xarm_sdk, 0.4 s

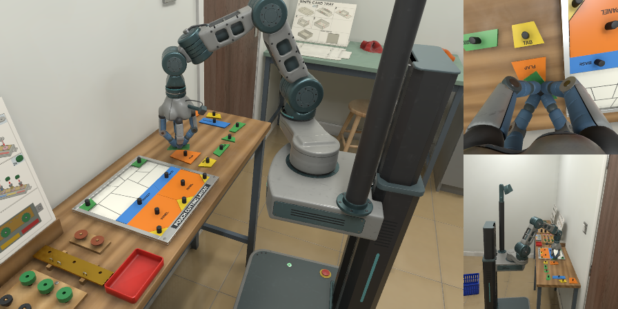R 482 17 65, -1 0 -100, 87 49 -1, 6, tips 0 -13 156, 13 0 157, 0 12 157, -13 0 157. Base. Camera 66 929 634, 22 -82 -53, -96 -27 3
arm.set_servo_cartesian([481.9, 17.0, 64.9, -179.5, -0.3, 119.6])
arm.set_gripper_position(33)
arm.move_thumb(0.0, -12.8, 156.4)
arm.move_index(12.6, 0.0, 156.6)
arm.move_middle(0.0, 12.3, 157.0)
arm.move_ring(-12.7, 0.0, 156.6)
base.move(0.0, 0.0, 0.0)

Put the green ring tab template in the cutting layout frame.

arm.set_servo_cartesian([548.7, 102.7, 64.7, -179.9, 0.1, 159.3])
arm.set_gripper_position(0)
arm.move_thumb(0.0, 0.7, 148.6)
arm.move_index(-7.9, 0.0, 143.7)
arm.move_middle(0.0, -9.4, 143.2)
arm.move_ring(7.8, 0.0, 143.7)
